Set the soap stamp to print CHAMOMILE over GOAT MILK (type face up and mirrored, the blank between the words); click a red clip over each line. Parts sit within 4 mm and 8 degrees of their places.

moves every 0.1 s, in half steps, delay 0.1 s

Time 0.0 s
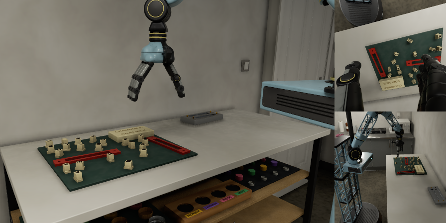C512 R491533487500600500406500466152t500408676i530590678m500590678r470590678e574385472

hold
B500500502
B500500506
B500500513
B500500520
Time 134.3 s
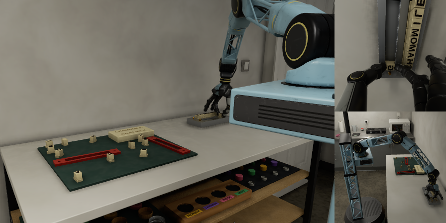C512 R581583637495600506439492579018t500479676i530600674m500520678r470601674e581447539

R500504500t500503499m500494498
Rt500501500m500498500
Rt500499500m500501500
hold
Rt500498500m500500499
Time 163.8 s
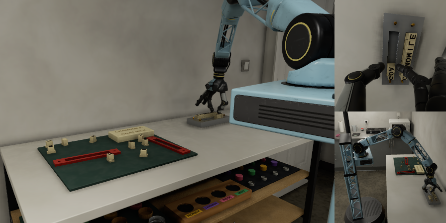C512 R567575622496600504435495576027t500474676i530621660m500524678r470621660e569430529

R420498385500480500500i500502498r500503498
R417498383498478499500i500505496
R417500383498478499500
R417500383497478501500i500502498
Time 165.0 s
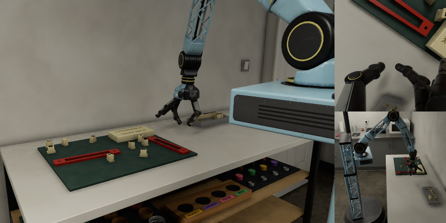C512 R517576548495600502408494539027t500474676i530625657m500524678r470625657e543404497

R415508382498478499500
R417510383500480500500
R418510381499480502500
R417510383499478502500
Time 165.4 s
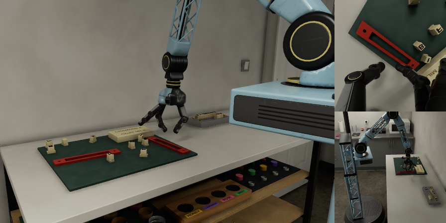C512 R500577524495600502403495524027t500474676i530625657m500524678r470625657e531403485

R421508388498478499500
R426508394498480499500
R438508409500484500500
R453506433500488500500
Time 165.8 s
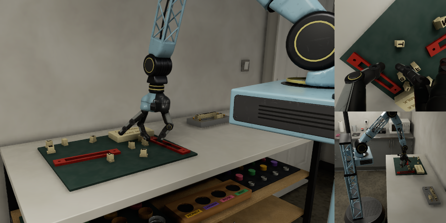C512 R484579500495600500401495510027t500474676i530625657m500524678r470625657e520403472

R471502457499492502500
R485500478
R496500492
hold
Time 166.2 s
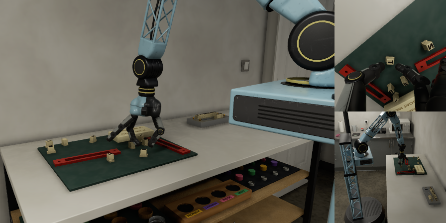C512 R479580492495600500400495505027t500474676i530625657m500524678r470625657e517403469

hold
hold
hold
hold
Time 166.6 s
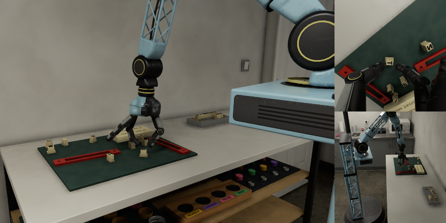C512 R479580492495600500400495505027t500474676i530625657m500524678r470625657e517403469

Rt500498500m500502500
Rt500495500m500505500
Rm500505500
hold
hold
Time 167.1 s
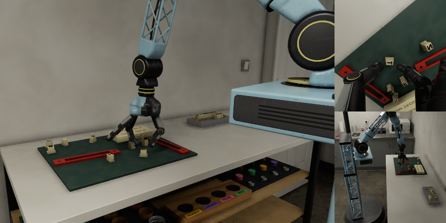C512 R479580492495600500400495505036t500470676i530625657m500528678r470625657e517403469

hold
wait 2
R500516500t500503500m500496500
R498532499t500505500m500494500
R497536501
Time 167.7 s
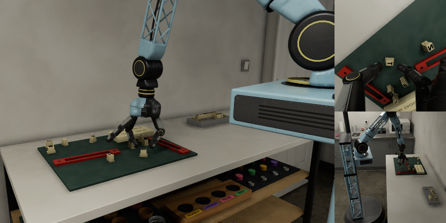C512 R479583492495600500400495505031t500471676i530625657m500526678r470625657e515406471

R500526500t500505500m500494500
R503512499t500505500m500494500
Rt500505500m500494500
Rt500505500m500494500
